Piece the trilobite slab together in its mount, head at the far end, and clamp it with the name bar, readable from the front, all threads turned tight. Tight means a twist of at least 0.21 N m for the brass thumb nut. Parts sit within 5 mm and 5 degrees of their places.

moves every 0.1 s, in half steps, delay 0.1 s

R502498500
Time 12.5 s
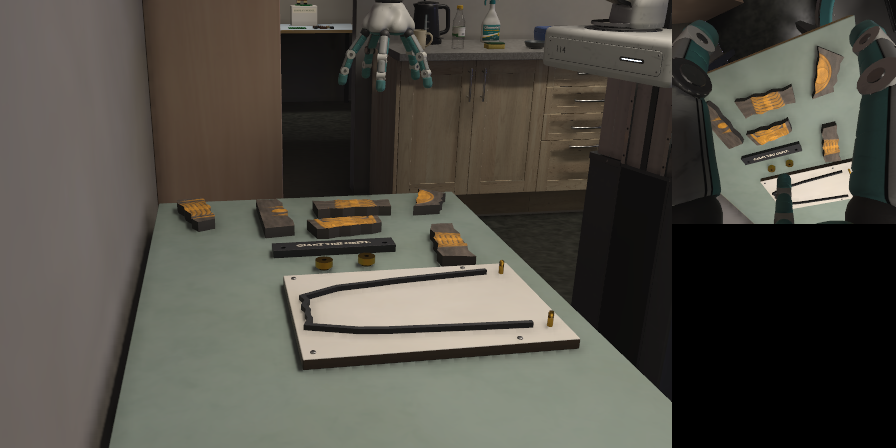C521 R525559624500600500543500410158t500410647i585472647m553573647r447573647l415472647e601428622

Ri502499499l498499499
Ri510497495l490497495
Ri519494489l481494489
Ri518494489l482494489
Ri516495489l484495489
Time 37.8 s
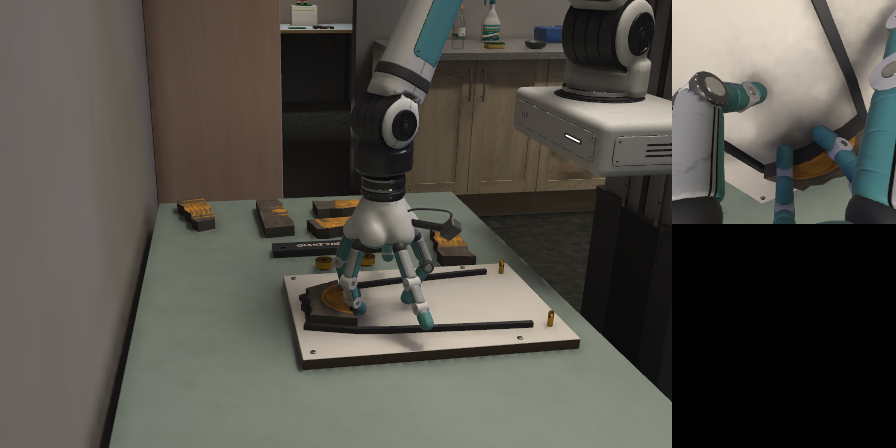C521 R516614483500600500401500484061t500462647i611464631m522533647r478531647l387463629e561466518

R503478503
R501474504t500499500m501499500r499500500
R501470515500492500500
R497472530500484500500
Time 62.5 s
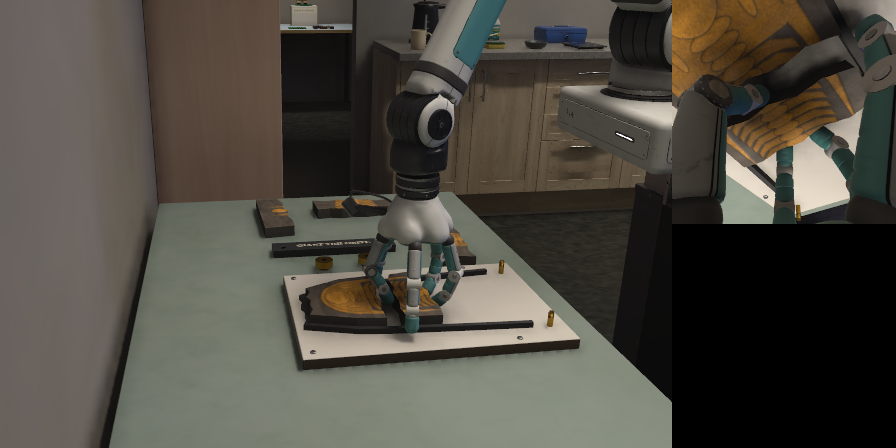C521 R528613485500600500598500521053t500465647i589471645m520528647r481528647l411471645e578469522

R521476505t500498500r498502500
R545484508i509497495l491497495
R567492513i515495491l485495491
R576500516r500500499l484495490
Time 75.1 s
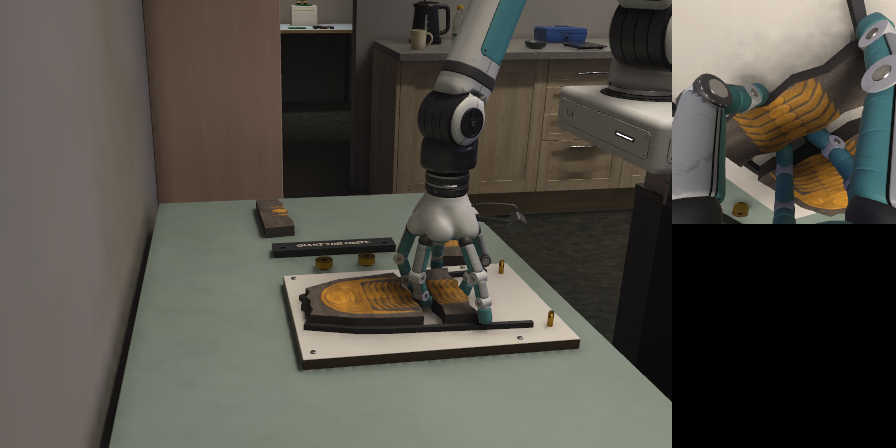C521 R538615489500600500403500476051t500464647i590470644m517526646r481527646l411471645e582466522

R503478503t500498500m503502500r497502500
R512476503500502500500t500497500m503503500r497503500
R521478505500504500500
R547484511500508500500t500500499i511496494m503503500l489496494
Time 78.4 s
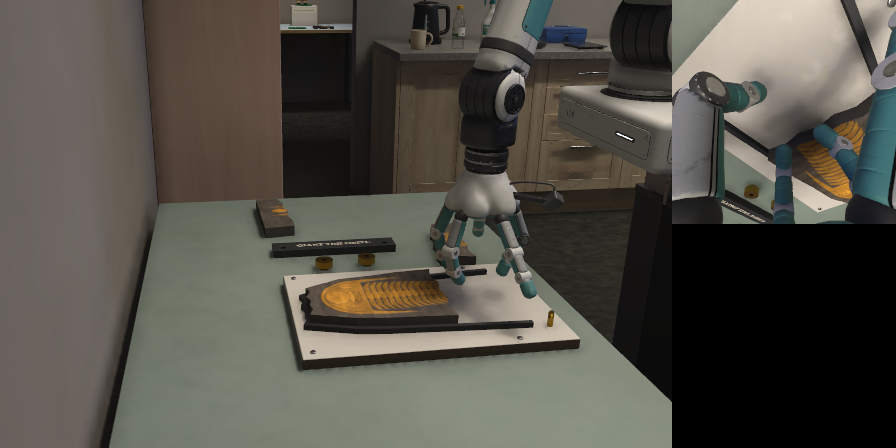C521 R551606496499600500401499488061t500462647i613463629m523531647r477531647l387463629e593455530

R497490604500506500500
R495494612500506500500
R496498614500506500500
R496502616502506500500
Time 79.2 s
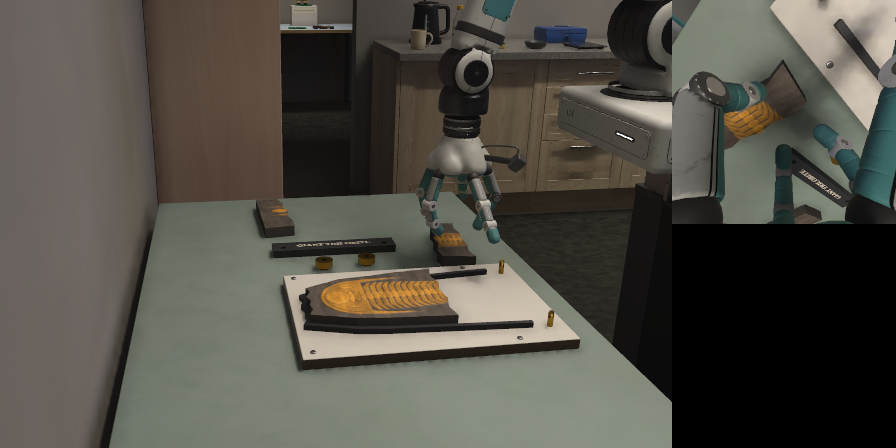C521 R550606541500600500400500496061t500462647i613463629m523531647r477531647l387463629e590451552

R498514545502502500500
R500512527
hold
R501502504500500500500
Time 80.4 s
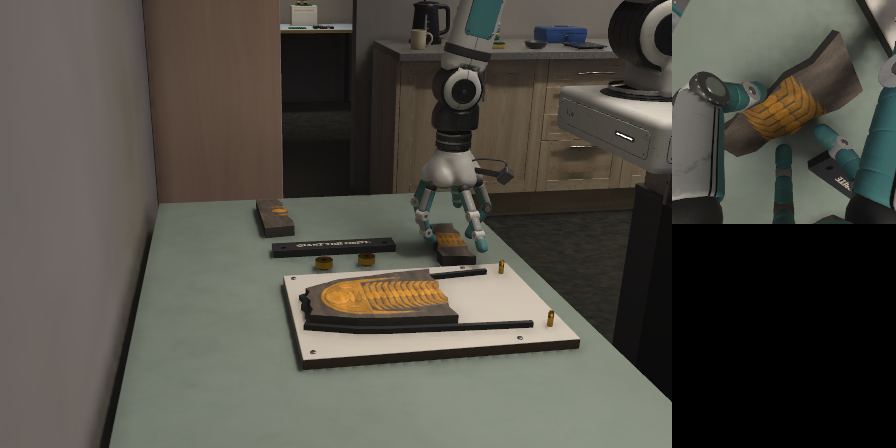C521 R549616550500600500400500498061t500462647i613463629m523531647r477531647l387463629e580457553

R502512500
Rt500506500m496495500r504495500
Rt500506500m496495500r504495500
Rt500501499m498497499r501499499
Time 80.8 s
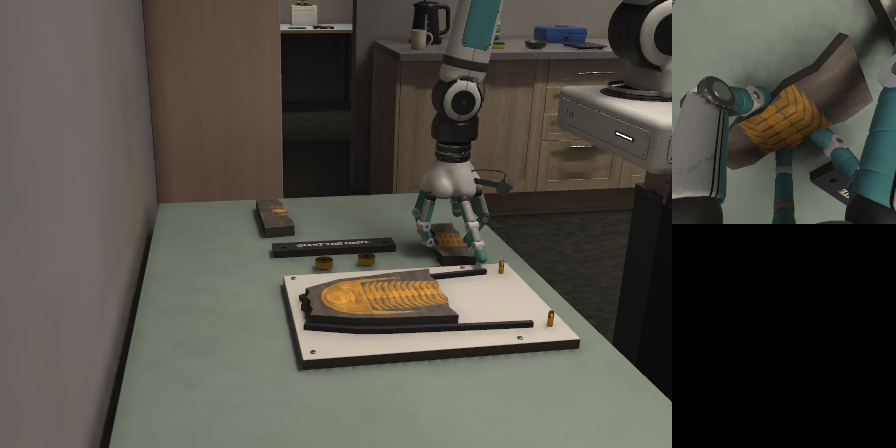C521 R549619550500600500400500498049t500468648i613463629m519526648r481526648l387463629e578459553

Rt500507497i498500502m497495497r504494497
Rt500513494i495501505m493490495r507489494l503501503
Rt500520491i494502505m490487493r510485492l507502506
Ri494502505r510486493l507503506
R502494502i494502505l507502506
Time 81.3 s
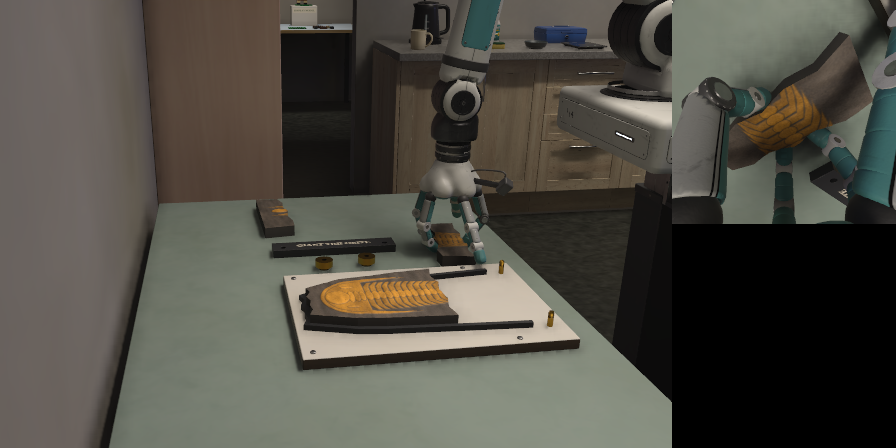C521 R549619550500600500400500498046t500469646i608465633m517525647r482525647l391465633e578459553

R502488502t500518492i494502505m492486493l506502505
R502476502i494502505r509486493l506502505
R502458500i494502504
R502448500
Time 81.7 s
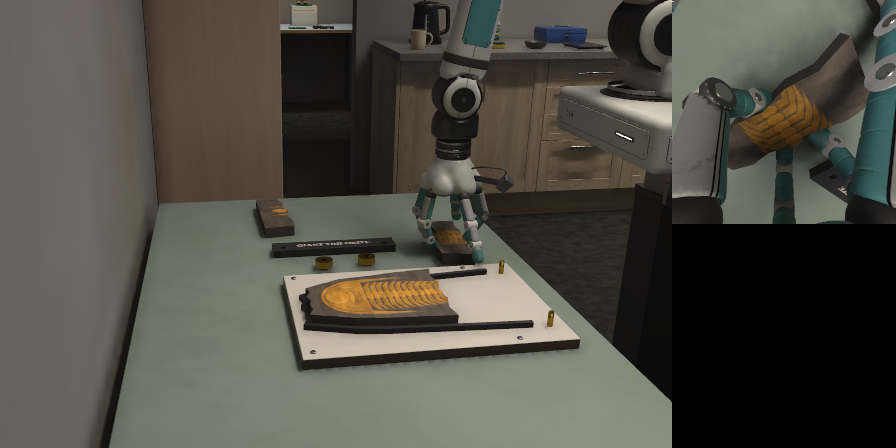C521 R549616550500600500400500498046t500469646i602467639m518525647r482525647l399467639e582455554

R503448503
R502462502i496501502
R500480502i495502503
hold
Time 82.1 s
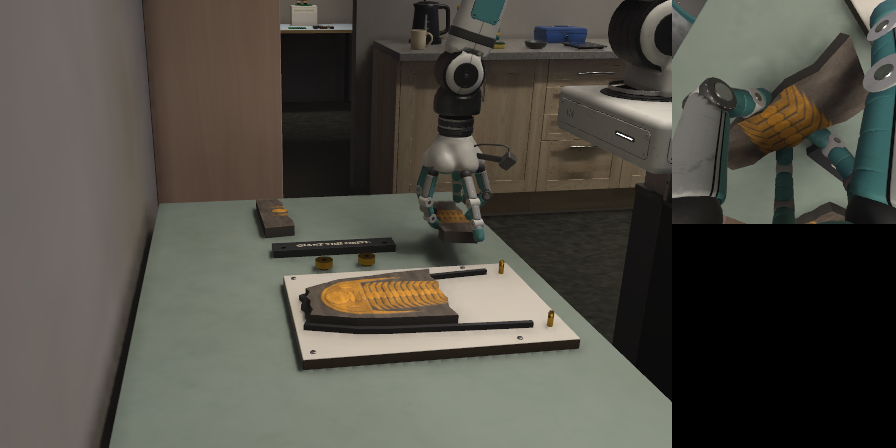C521 R550607550500600500400500498046t500469646i597468641m518525646r482525647l400468640e590451555

Ri496502502
hold
hold
Ri497501501r508485494
R504496501
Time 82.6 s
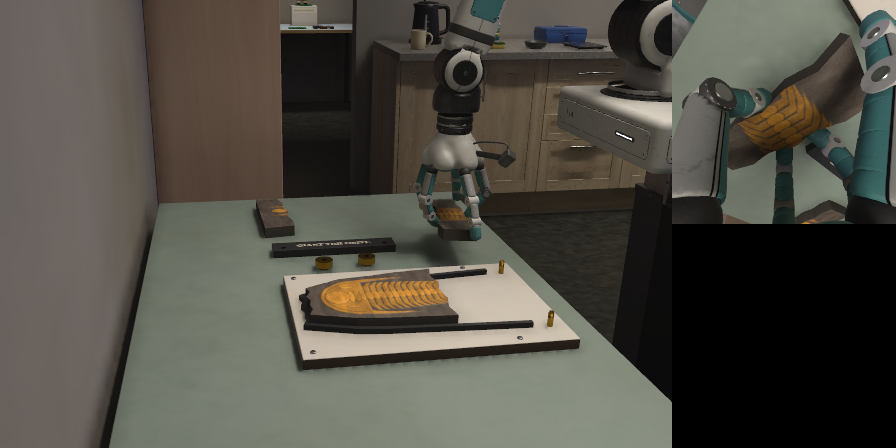C521 R549607550500600500400500498046t500469646i592471644m518525646r482525647l400468640e590451555

hold
hold
hold
R502490490
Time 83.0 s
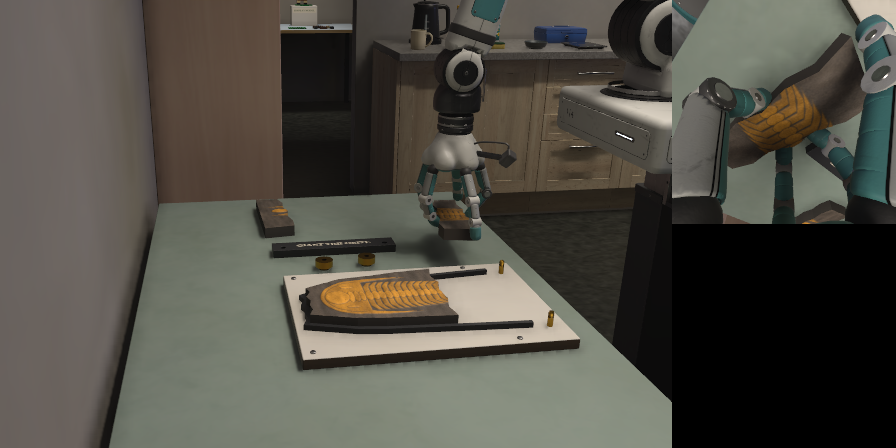C521 R550607550500600500400500498046t500469647i589471645m517525646r482525647l400468640e590451555

R502482474500498500500
R504480448500496500500m493486494r508486493
R503482423500494500500
R504486402498492500500
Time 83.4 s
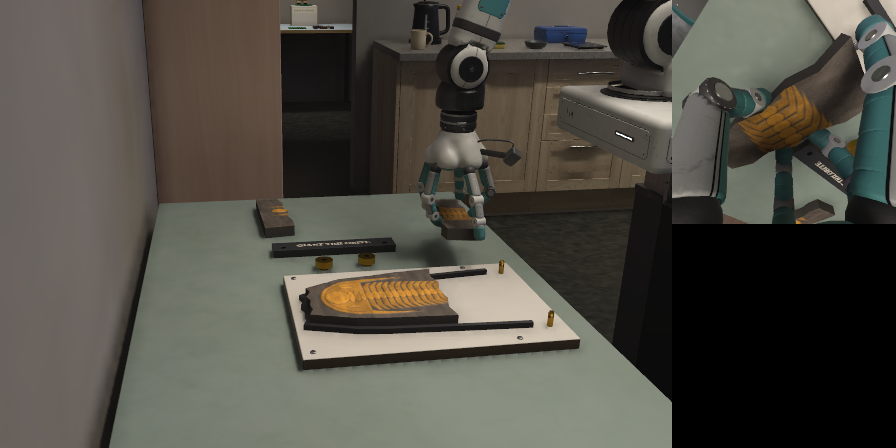C521 R550604539500600501400500495046t500469647i589471645m517525646r482525647l400468640e593450550

R505488390498492500500
R506492386498492500500
R506496384498490500500
R506500384498490500500
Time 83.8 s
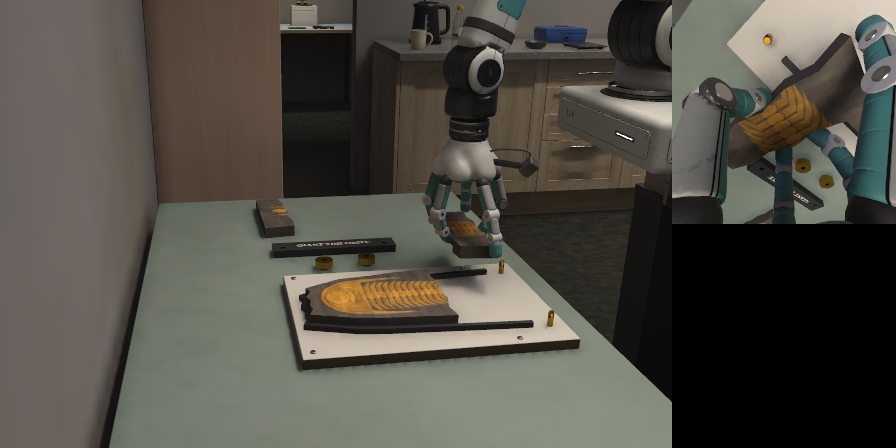C521 R550603514500600501401500489046t500469647i589471645m518525647r482525647l400468640e594452539

R505504388498492500500
R503506406498494500500
R503510427498494500500
R503512451
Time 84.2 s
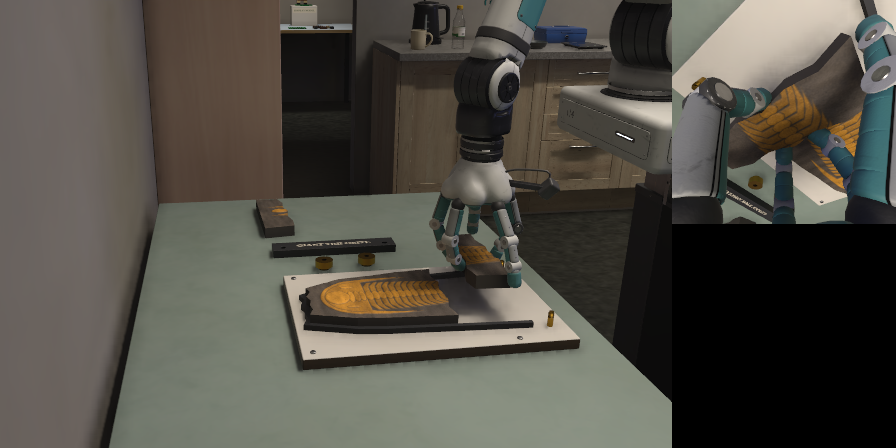C521 R551605493500600501401500484046t500469647i589471645m518525647r482525647l400468640e592456528

R502512472
R503506488m494485494r508485493
hold
hold
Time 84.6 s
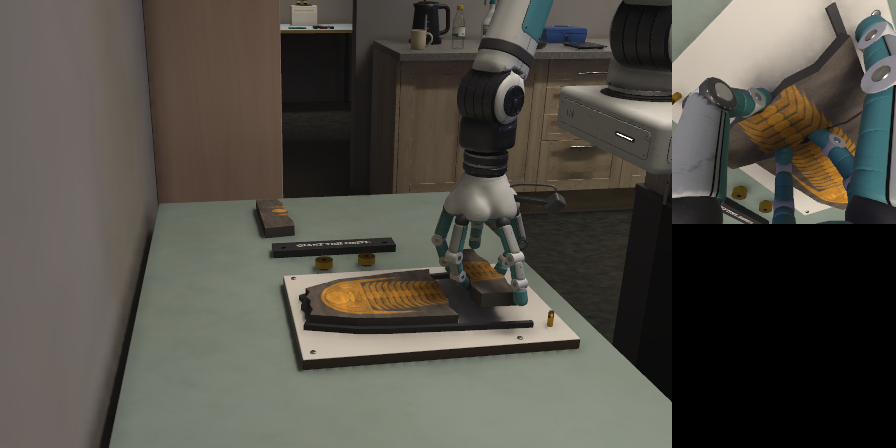C521 R551608489500600500401500483046t500469647i589471645m518525647r482525647l400468640e591458525

hold
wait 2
R500510502
R497526503
R499530504
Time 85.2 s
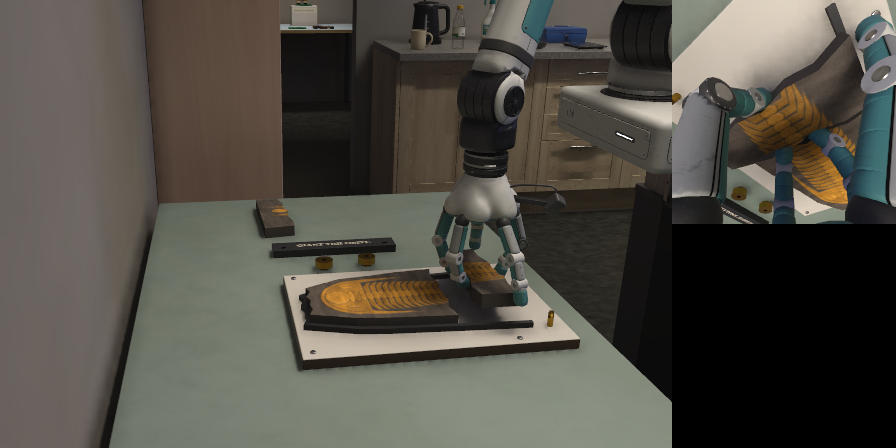C521 R551610489500600500401500483046t500469647i589471645m518524647r482525647l400468640e589460523

R500522502500502502500
R502512502
R502506502t500514494m495489495r505489495
R502502502t500505498m498496498r502496498
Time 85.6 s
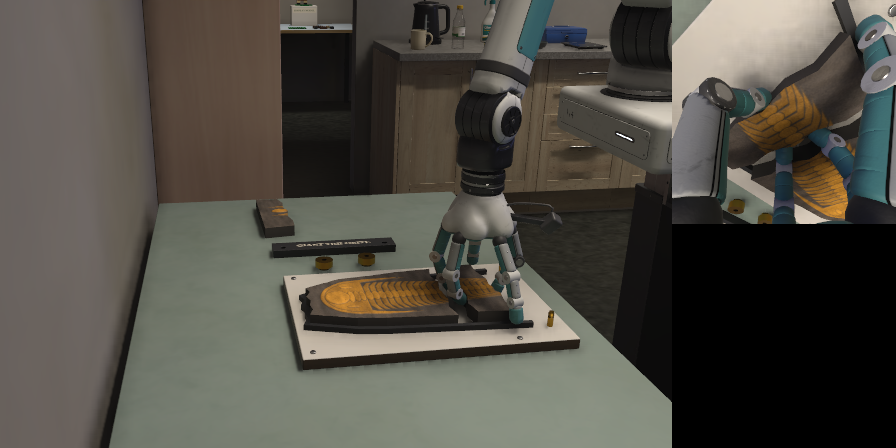C521 R550615489500600500401500484046t500469647i589471645m518524647r482525647l400468640e587463521

R502500502t500499500m501500500r500501500
Rm500501500
R502496502t500499500m501501500r499501500
R502488502
R503478503t500498500m502502500r498502500
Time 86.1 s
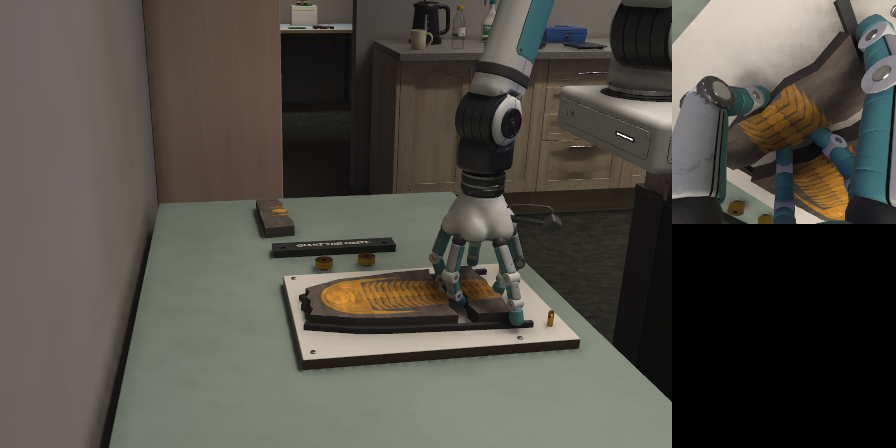C521 R550615489500600500401500484050t500466647i590471645m519526647r481527647l400468640e588462522

R510474502500498500500t500498500
R521476505500496500500
R545484510500494500500t500500499i510497495l495498496
R567490513500492500500t500501500i513496493l494498495
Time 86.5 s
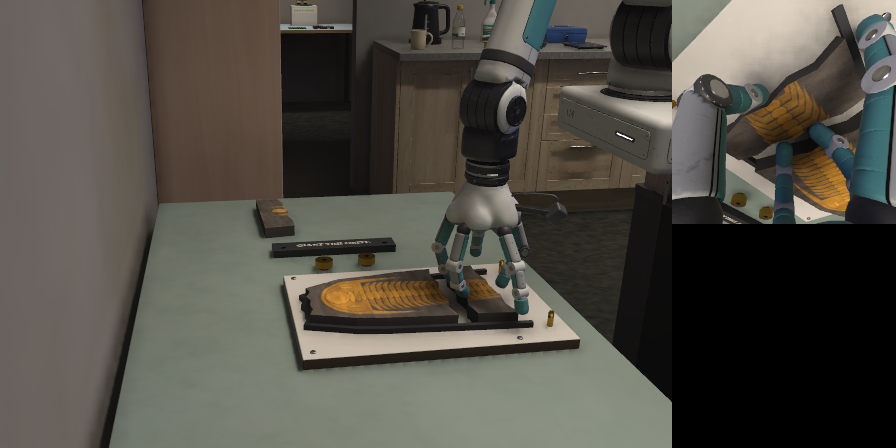C521 R553610490500600500402500482055t500464647i590471645m521528647r480528647l400468640e592458524

R575500515500492500500i513495492l494498495
R569510514500492500500i512496491l492498493
R545520510500494500500i511496491l492498493
R519526504i509497493
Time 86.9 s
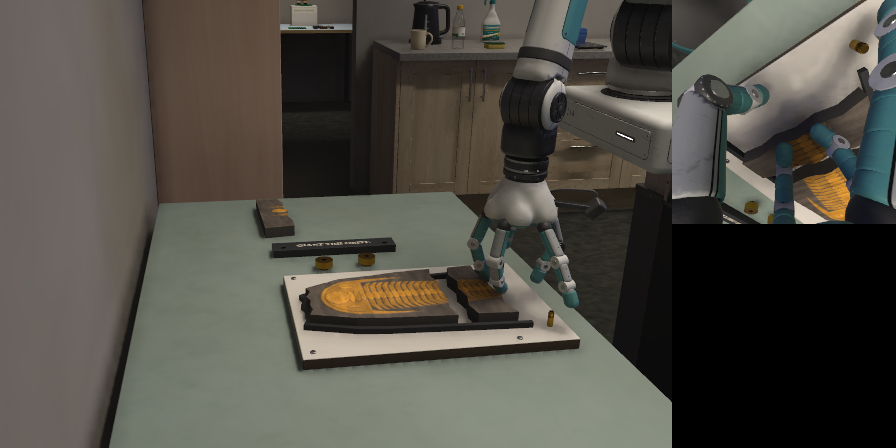C521 R568611492499600500403499476054t500465647i605466635m521528647r480529647l393465634e597456523

R498520502
R484508498
R472500496l499499499
R466500494r499502500
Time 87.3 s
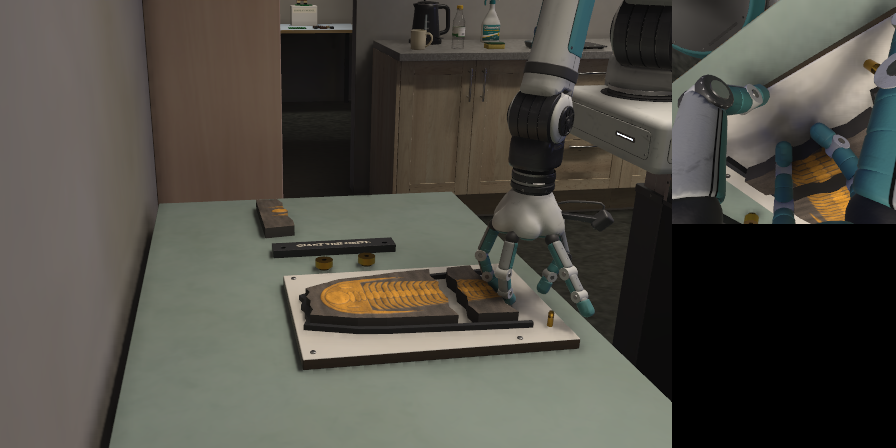C521 R567615492499600500403499476052t500465647i613464630m521527647r480526646l388464630e594459521

R468500497r499503500
R476500499m500502500
R488500499r499504501
hold
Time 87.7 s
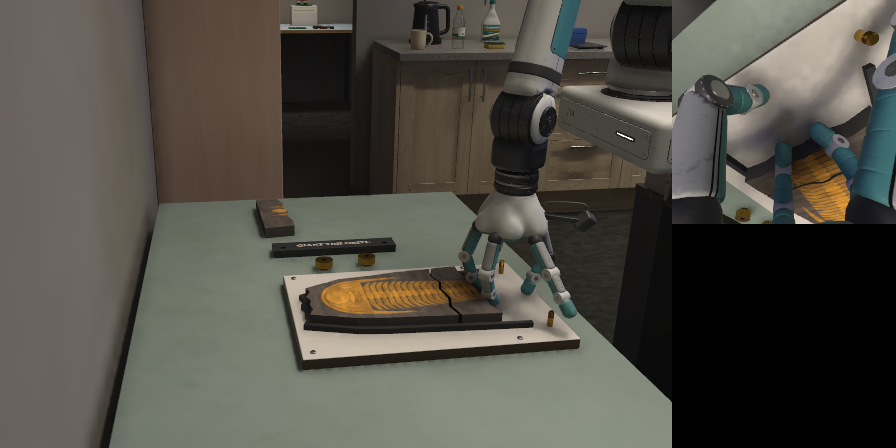C521 R561615491499600500403499476051t500465647i612464630m521527646r480526646l387463629e592460521

Rm500503500r499505501
hold
Rr499505501
R505498503r498505502
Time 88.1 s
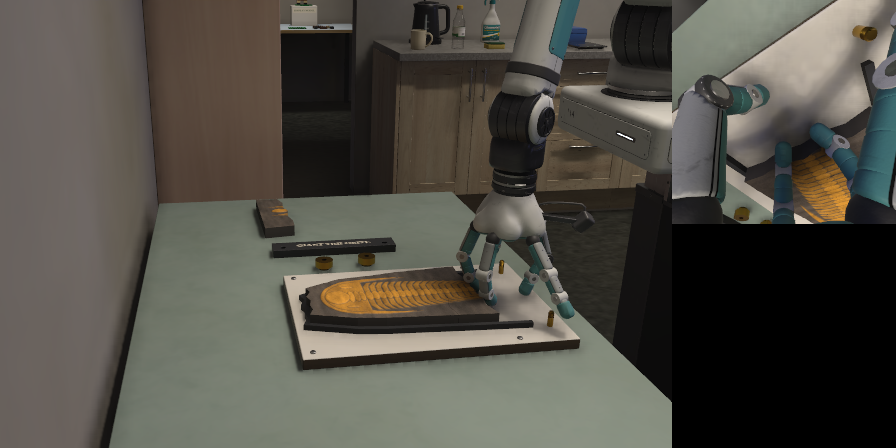C521 R561615491499600500403499476052t500465647i612464630m521528646r480527646l387463629e592460521

R514496503m500503501r498506502
R512492503m500501501
R505484503i500500499m500499500r500499500
R502478502r501497499
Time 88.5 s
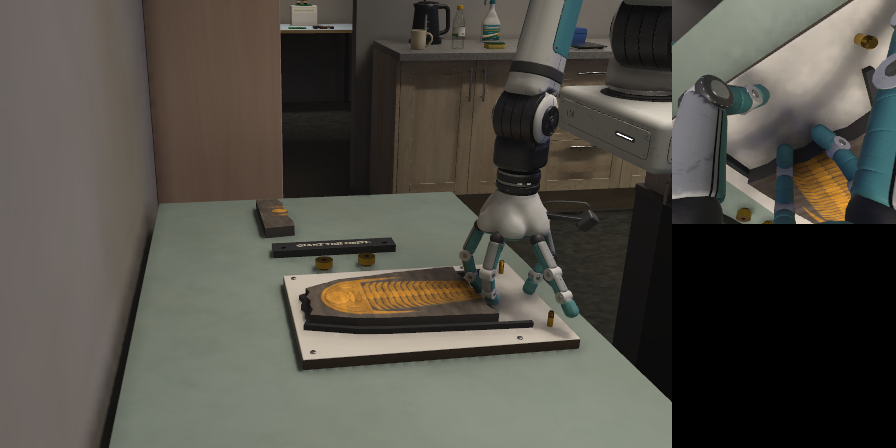C521 R563614491499600500403499476057t500465647i612464630m521530647r478532648l387463629e594458522

R501474504t500498500m501500500r500498499
R493472511t500495500i504499496m503503500r498502499
R481474522t500492500i504499496m504506500r496505500
R460480542m504505500
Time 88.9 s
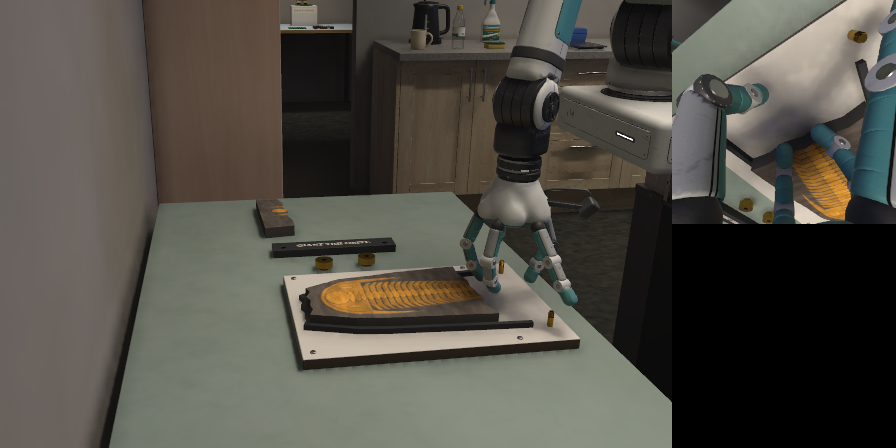C521 R561609492499600500403499476059t500462647i610465632m522530647r478531647l387463629e596455526

R441486560
R423490575
R415492585
R412492588500502500500
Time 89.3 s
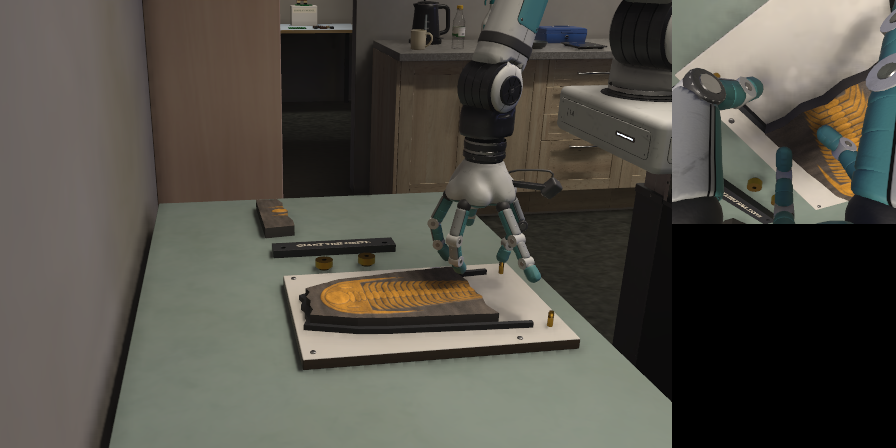C521 R548606506500600500403500476069t500457647i610465632m525534647r475534647l387463629e589455535

R412492588
R412494588
R412496588
R412496588
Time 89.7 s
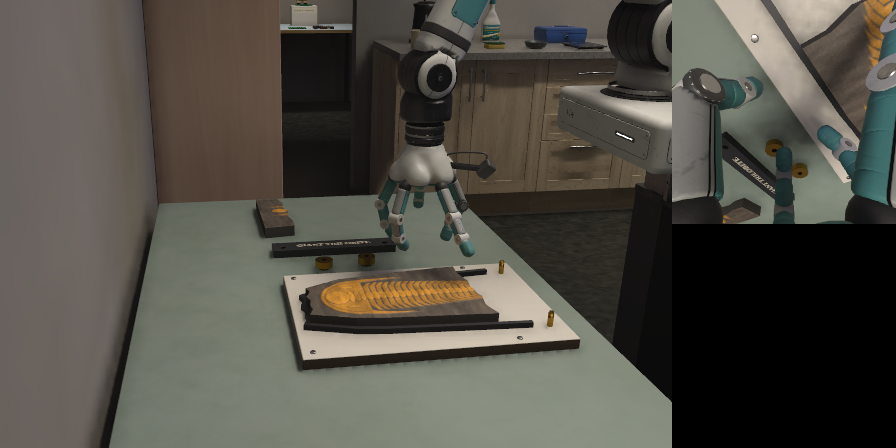C521 R529605525500600499403500477069t500457647i610465632m525535647r475534647l387463629e581458545

R412498588502502500500
R412498588
R412500588
R412502588
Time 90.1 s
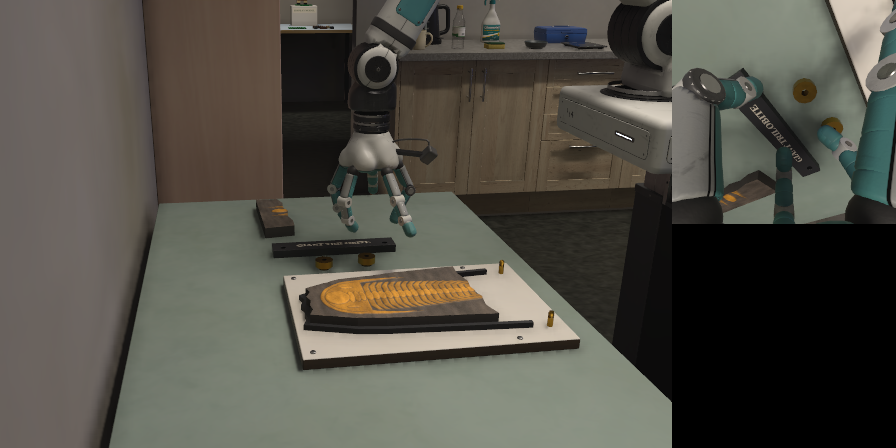C521 R510605544501600500403500477069t500457647i610465632m525535647r475534647l387463629e572464554

R412502588
R412504588502502502500
R412504588
R412506587
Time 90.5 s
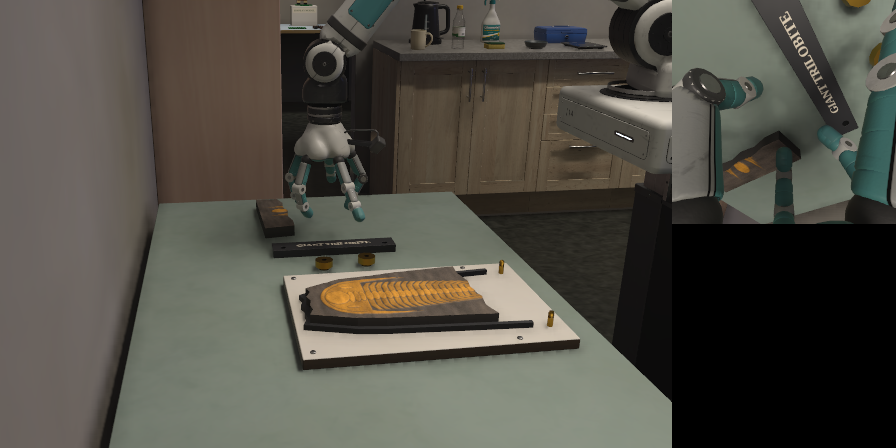C521 R490606563500600500402500478069t500457647i610465632m525535647r475534647l387463629e562474563

R415506585500502500500
R428508572
R444508557
R464508539
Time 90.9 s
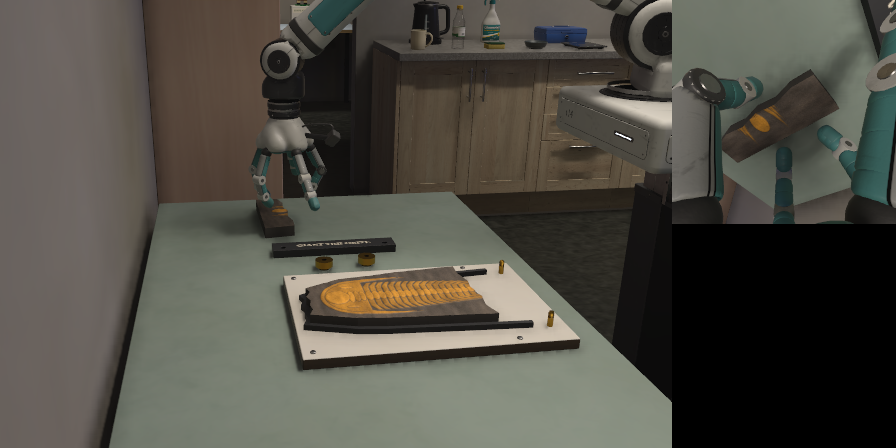C521 R473608580501600500402501479069t500457647i610465632m525535647r475534647l387463629e554486570

R481508522
R491504510
hold
hold
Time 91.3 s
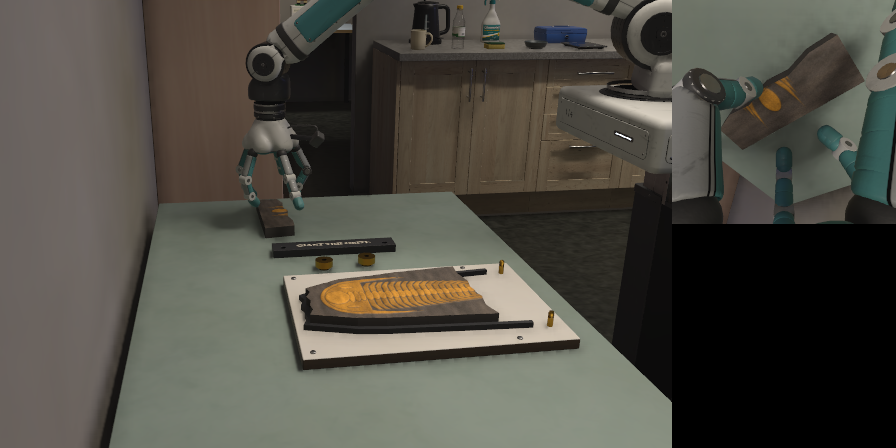C521 R469609584501600500402501479069t500457647i610465632m525535647r475534647l387463629e553490572

hold
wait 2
R500496498
hold
R502498498
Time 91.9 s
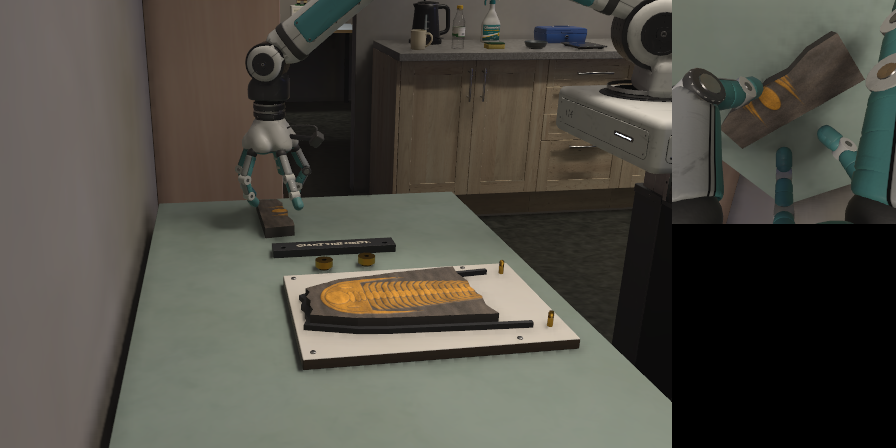C521 R469609584500600500402500479069t500457647i610465632m525535647r475534647l387463629e553490572

hold
hold
R502514500
R504530501500502502500
R504538501
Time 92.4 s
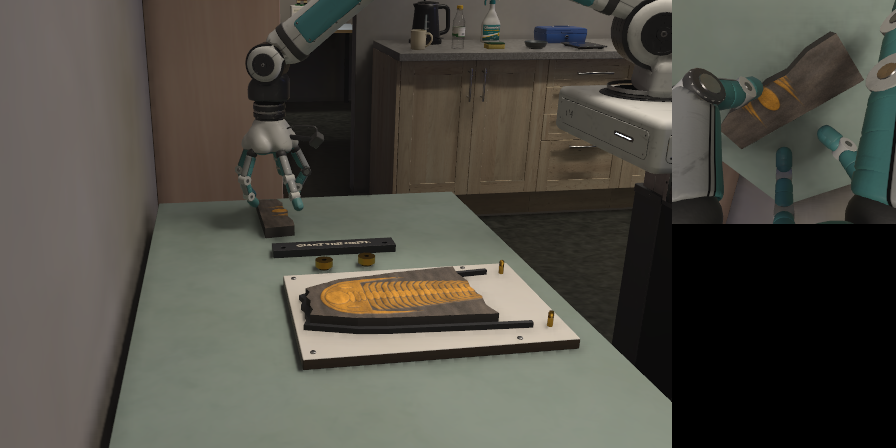C521 R469611584500600500402500479069t500457647i610465632m525535647r475534647l387463629e552491572

R502534500t500503500m499498500r501498500
R502524500t500506500m497496500r503495500
R502514498m497496500
Rt500506500m497496500r503495500
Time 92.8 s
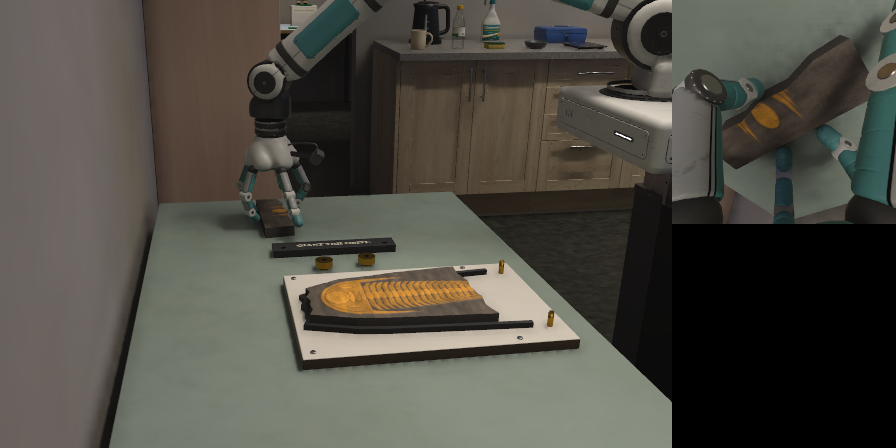C521 R469618584500600500402500480063t500461647i610465632m524532647r477532647l387463629e551495572

R502500500t500506500m497496500r504495500
Rt500501500m497496500r501500500
Rt500505498i503499497m498498499r502497499
Rt500511496i501499499m495493497r505492497l504501504
Rt500518493i498500502m492488495r509486494l506502505
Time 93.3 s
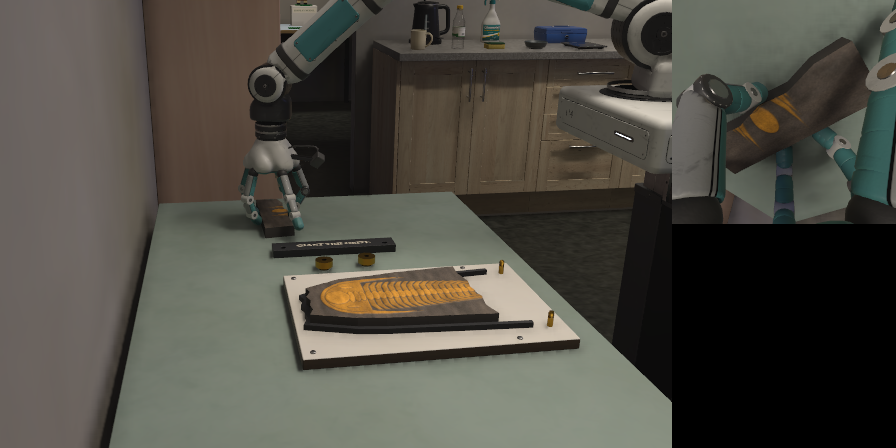C521 R469619584500600500402500480057t500464647i609465632m521530647r479530647l387463629e551495572

Rt500520492i495501504m491486494r509485493l506502505
Ri494502505l506502505
R502490500i494502505l506502505
R502480500i495502504r508485494l506502505
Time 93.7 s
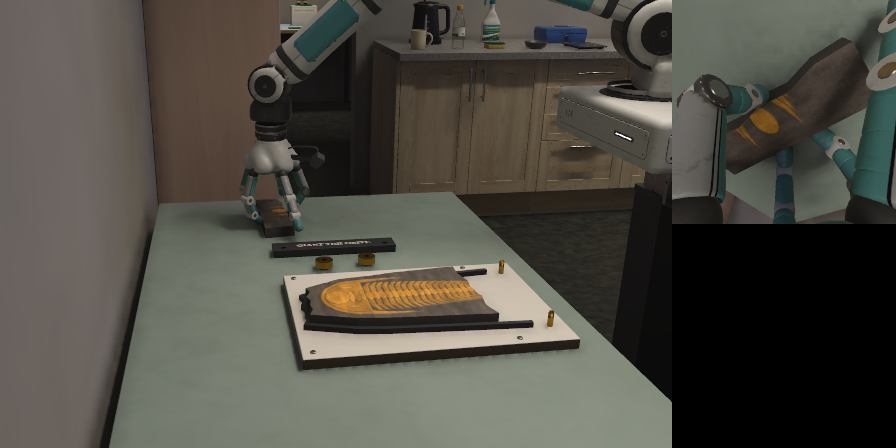C521 R469619584500600500402500480054t500465647i605466636m520529646r480529647l394465635e551495572

R500462500l506502504
R502448500i497501502m493486494l506502504
R502444500r507485494l506502504
R502452500l506502504
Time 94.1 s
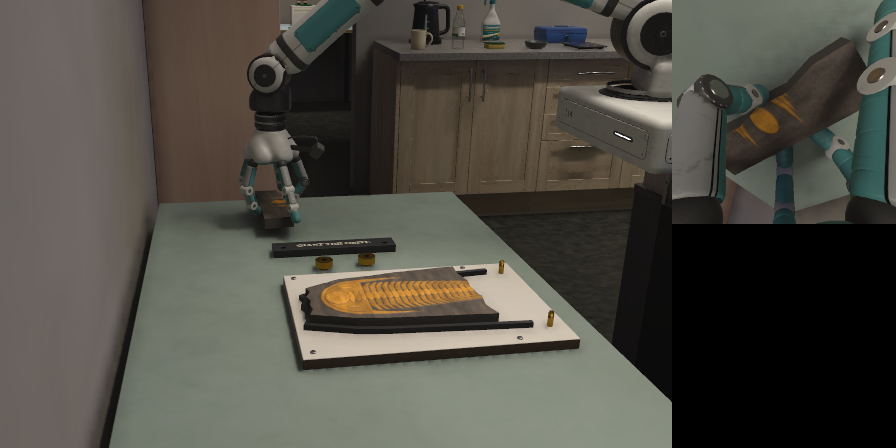C521 R469611584499600500402499480054t500465647i600468640m520529646r480529647l401468640e553489572

R502472500i499500501m494486495
Ri498501501l502501501
R502496500
hold
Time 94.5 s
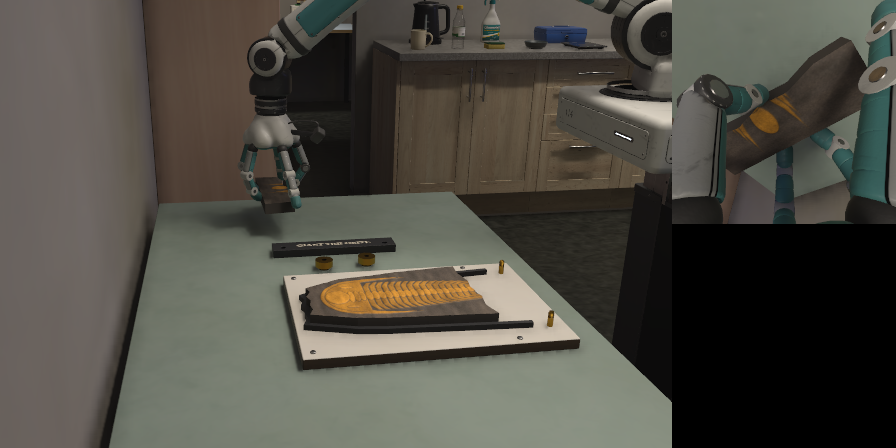C521 R469607584500600500402499480054t500465647i598468641m520529646r480529647l406469643e554488572

R502494498500498500500i497501501r506484494l501501500
R510490490500490500500
R523484481500480500500i496501502l503501501
R544482461500462500500i495501502m495486494l504501502
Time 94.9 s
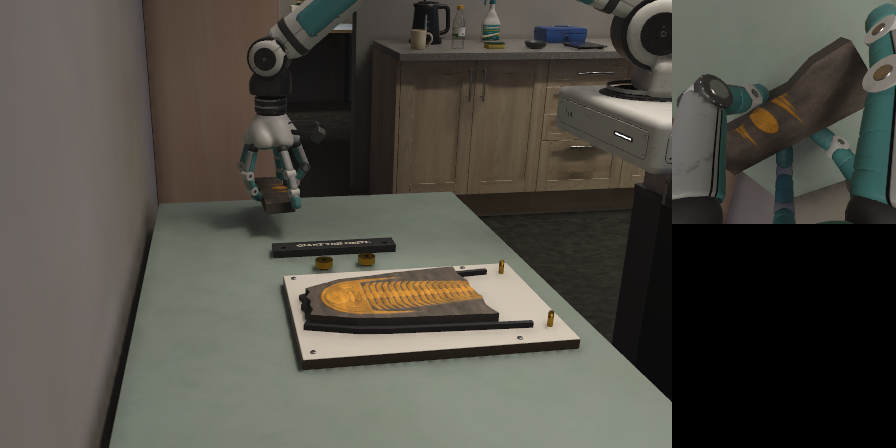C521 R470606582500600500403499475054t500465647i594470643m520529646r480529647l407470644e555485571

R562484443500444500500
R576486427500430500500i496501502r506484494
R586488419500420500500
R591488416500416498500
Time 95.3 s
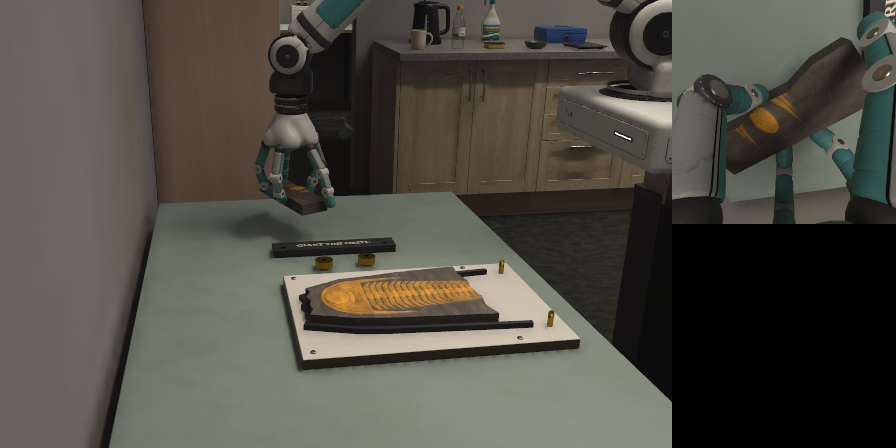C521 R484604569499600500423499436054t500465647i590471645m520528646r480528647l411471645e563473563

R591488416500416498500
R589490416500416500500
R591492416500416500500
R591494416500416498500
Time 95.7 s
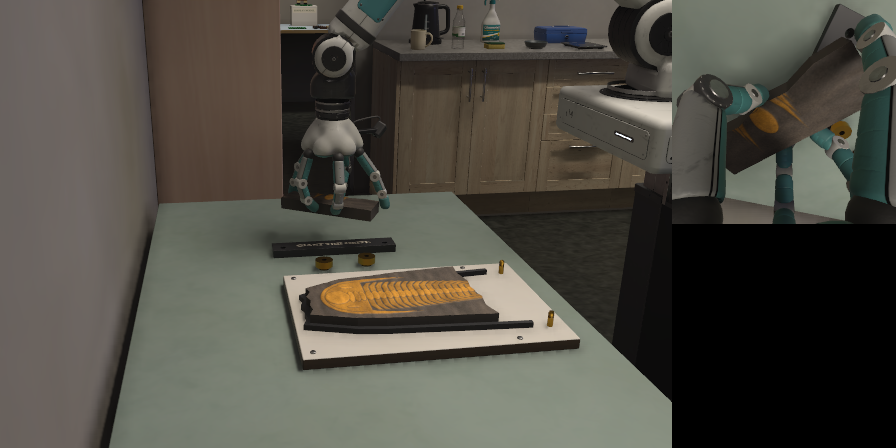C521 R503603551499600500476500403054t500465647i589471645m520528646r480528646l411471645e573463555

R589494418498416498500m496485495r505483494
R589496418498416498500
R591496418498416500500
R591498416498416500500
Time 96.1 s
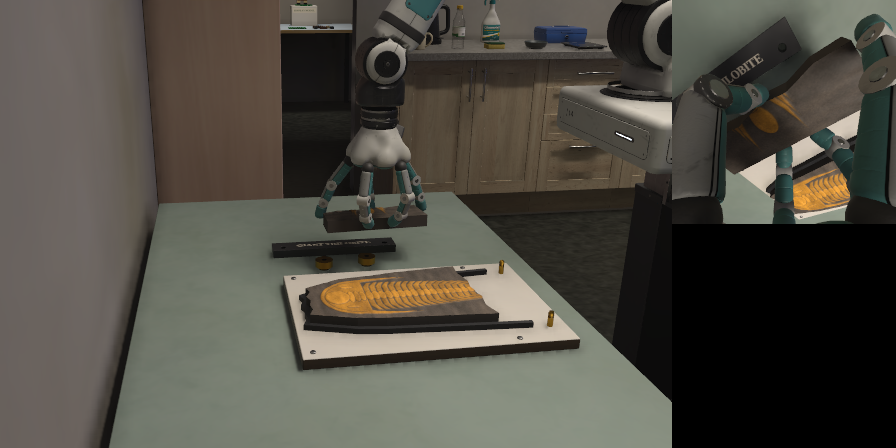C521 R522603532500600500538500408054t500464647i589471645m520528646r480528647l411471645e582457546

R589500418500416500500
R589502418500416500500
R591502418498416498500
R591502418498416498500
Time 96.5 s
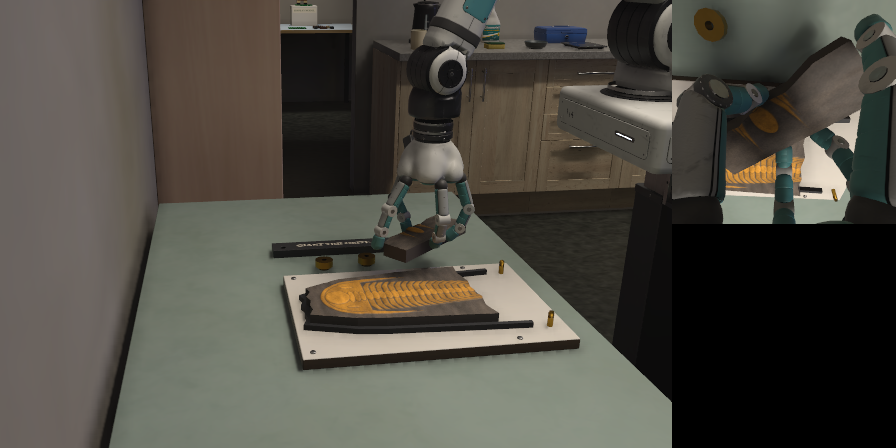C521 R541604514500600500586501448054t500464647i589471645m520528646r480528647l411471645e590454537

R586504419498420500500
R573506431498432500500m497485495r504483494
R559506448498446498500
R539506466498462498500
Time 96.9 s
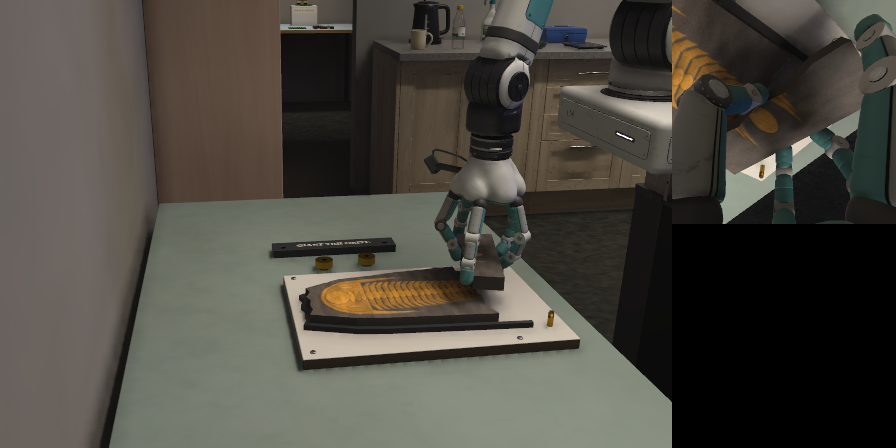C521 R558605497500600500600500501054t500464647i589471645m520528646r480528647l411471645e596454529

R523506481498478500500
R510502492
R504496499500498500500
hold
